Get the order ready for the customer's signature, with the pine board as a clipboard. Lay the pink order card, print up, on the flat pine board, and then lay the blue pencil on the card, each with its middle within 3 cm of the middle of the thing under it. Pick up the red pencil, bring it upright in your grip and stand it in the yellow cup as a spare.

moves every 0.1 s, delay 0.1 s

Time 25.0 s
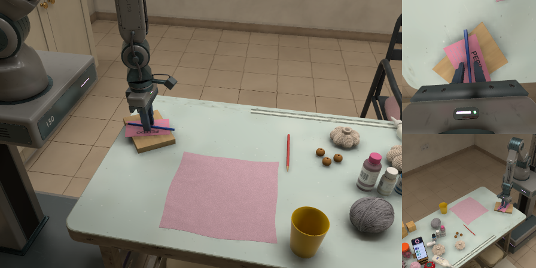C539 R458668461505600499481500402022e445522463

hold
R503489498500497500503
R509479497501494499500
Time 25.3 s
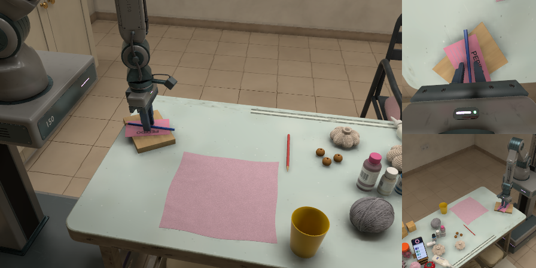C539 R458668461505600499481500402022e445522463

R522478493502489497500
R534486490503484495500
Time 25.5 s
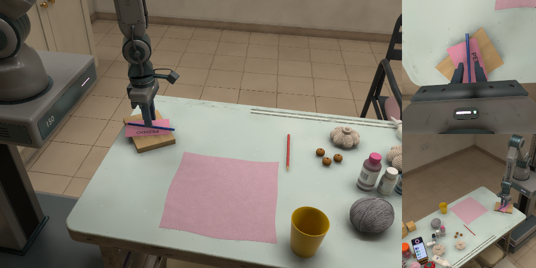C539 R462662460507600501488501401025e440517458

R542493488503481495500
R543498487503481495500
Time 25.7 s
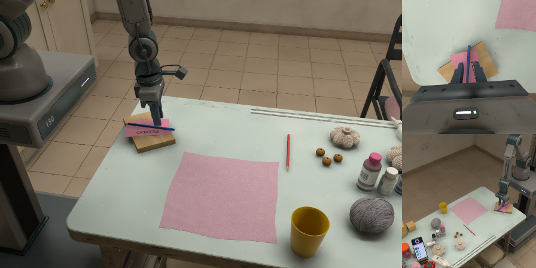C539 R468660459509599503498503400025e440517455

R543500487503481495500
R543501487503481495500
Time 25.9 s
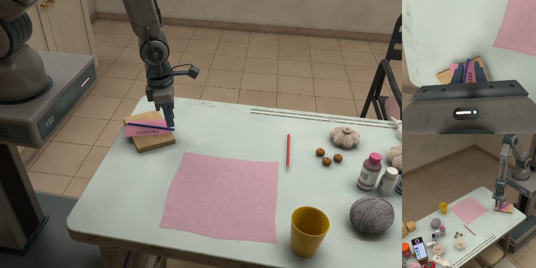C539 R477660456512599507512505401025e441518447

R543500488503481495500
R543501488503481495500
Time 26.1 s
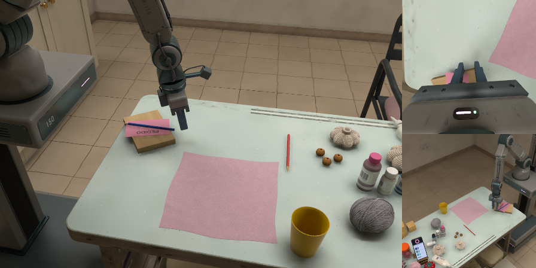C539 R486660454514598511525507403025e443521439

R543501488504482494500
R543501487504482494500
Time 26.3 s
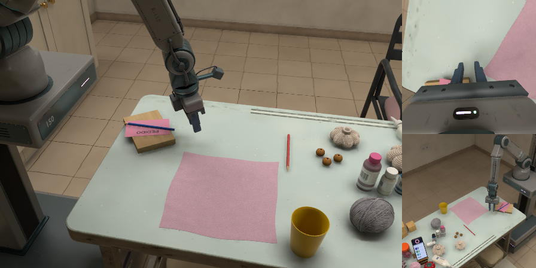C539 R495661452515598515538508408025e445525431

R542501488503481495500
R542501488503481495500
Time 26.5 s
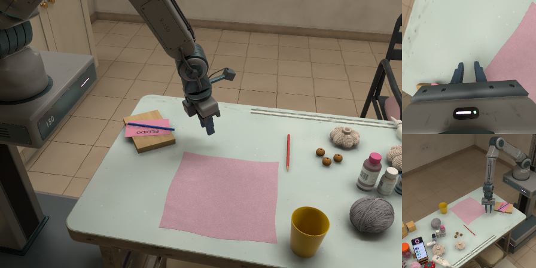C539 R503661449517597520550509414025e446530422

R542501488503481495500
R542500487503481494500
